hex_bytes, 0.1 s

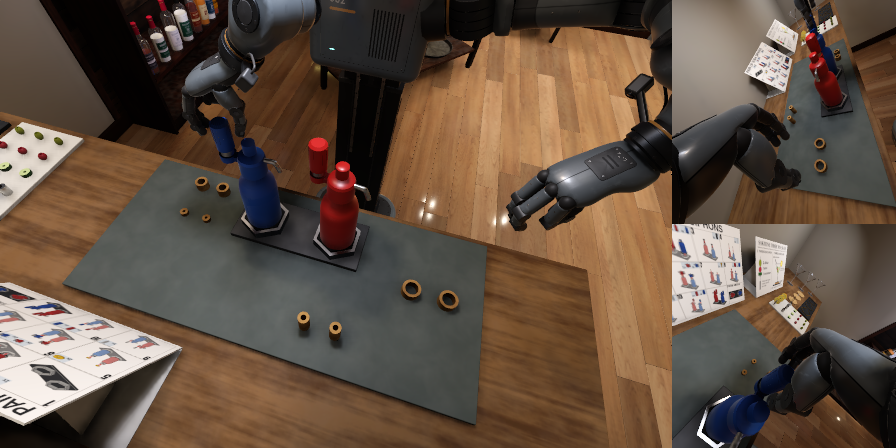R -187 406 470, 1 100 2, -99 1 17, 49, tips 17 14 124, 27 79 125, 6 79 125, -13 40 67. L 318 397 291, 0 100 0, 97 0 25, 48, tips 17 -15 124, 26 -79 124, 6 -79 125, -13 -40 66. Base. Camera 704, 3 83 55, 100 -4 0

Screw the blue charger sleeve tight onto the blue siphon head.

8057FE8047F67FA5AA7E7800800800800800800800800800800800800800800800800800800825800800800800800800800800800800800800800800800
